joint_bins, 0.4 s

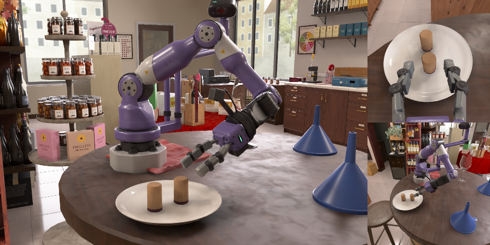R joints -21 51 93 83 49 -111, 268 -95 76, -30 -81 -51, -94 34 0, 46. Camera 662 -595 281, -63 75 -19, 76 64 0

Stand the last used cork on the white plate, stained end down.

128 125 130 127 128 129 180
